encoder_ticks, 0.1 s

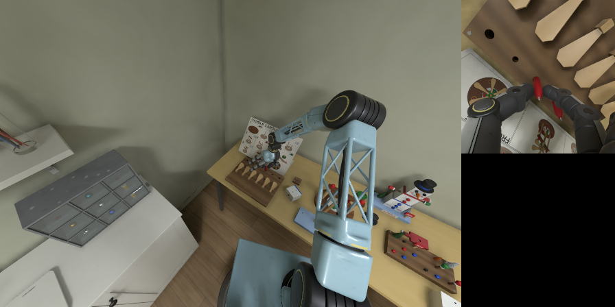R joints 6 55 23 95 -29 35 -80, 752 143 872, 0 5 -100, -37 93 5, 11, tips 0 -18 176, 30 124 157, 0 16 179, -30 125 157. Torso joints 609. Base. Camera 17 223 1759, 66 17 -73, 25 -97 0
2112,2679,2309,3132,1720,2441,1142,11,0,-18,176,30,124,157,0,16,179,-30,125,157,609,0,0,2048

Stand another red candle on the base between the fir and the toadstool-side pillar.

2112,2679,2309,3132,1720,2441,1142,0,0,-14,174,30,122,158,0,8,176,-30,123,159,609,0,0,2048
